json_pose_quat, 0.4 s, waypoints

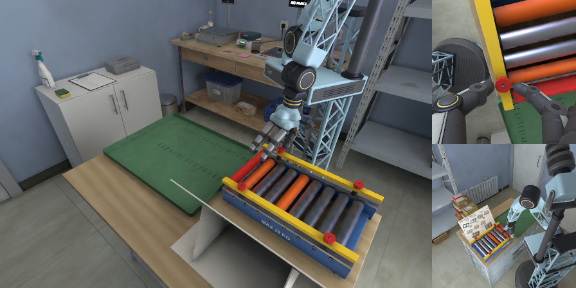R 344 320 134, 6 0 -100, 98 21 6, 33, tips 0 -29 176, 30 124 157, 0 27 178, -30 125 157. Base. Camera 860 931 715, -30 -74 -60, -93 38 0
{"arm": {"position": [0.344, 0.320, 0.134], "rotation": [0.022, 0.630, 0.776, 0.021], "gripper": 0.033, "thumb": [0.000, -0.029, 0.176], "index": [0.030, 0.124, 0.157], "middle": [0.000, 0.027, 0.178], "ring": [-0.030, 0.125, 0.157]}, "base": [0.000, 0.000, 0.000]}

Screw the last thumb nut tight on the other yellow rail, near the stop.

{"arm": {"position": [0.343, 0.321, 0.134], "rotation": [0.021, 0.585, 0.810, 0.022], "gripper": 0.024, "thumb": [0.000, -0.026, 0.176], "middle": [0.000, 0.022, 0.178]}}
